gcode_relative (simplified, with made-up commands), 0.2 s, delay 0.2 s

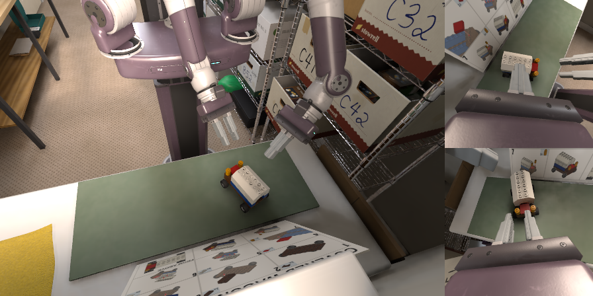R 379 58 147, 69 25 -68, 33 -94 0, 26. L 481 134 180, 24 -66 -72, -94 -33 -1, 0. Base. Camera 772 -114 645, -58 22 -79, 30 95 5

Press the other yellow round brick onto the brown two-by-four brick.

T1 G91 G1 X-3.6 Y-2.0 Z2.6 A0.0 B0.0 C0.0 S49.5
T2 G91 G1 X-3.2 Y2.8 Z2.5 A0.0 B0.0 C-0.3 S54.4
